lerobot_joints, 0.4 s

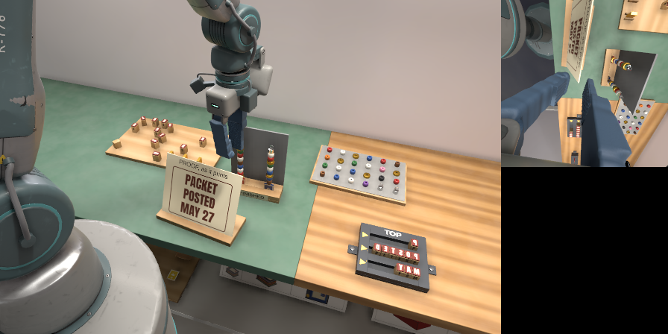R joints 39 16 126 -1 38 81, 356 -261 233, 0 -1 -100, 87 -49 1, 26. Torso joints 294. Base. Camera -249 -298 686, 76 0 -65, 2 -100 2
{"j1.pos": 38.6, "j2.pos": 15.6, "j3.pos": 125.7, "j4.pos": -0.5, "j5.pos": 38.0, "j6.pos": 81.3, "grip.pos": 29, "t1.pos": 293.7, "forward.pos": 0.0, "left.pos": 0.0, "turn_left.pos": 0.0}

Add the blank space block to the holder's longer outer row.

{"j1.pos": 21.9, "j2.pos": 16.5, "j3.pos": 125.1, "j4.pos": 0.3, "j5.pos": 38.3, "j6.pos": 102.5, "grip.pos": 29, "t1.pos": 293.7, "forward.pos": 0.1, "left.pos": -0.2, "turn_left.pos": 0.0}
